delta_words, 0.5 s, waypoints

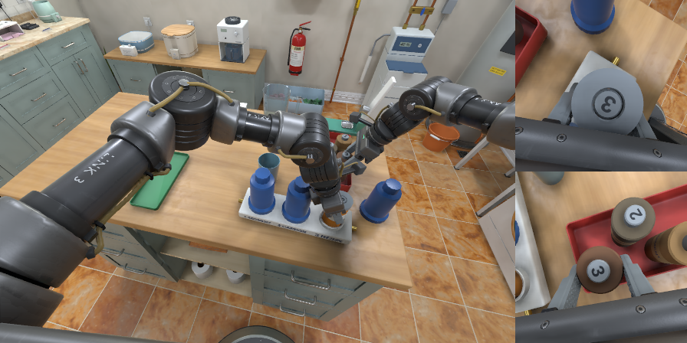R 287 530 512, -40 91 15, 34 -1 94, 53. L 219 543 331, 42 91 2, 5 0 -100, 55. Base. Head 5 49. Camera 636, 0 75 66, 100 0 0

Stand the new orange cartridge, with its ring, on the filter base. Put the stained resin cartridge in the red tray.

R down 41 near 1 cw 1 close 9 L away 1 tipaway 0 open 19 B500500500
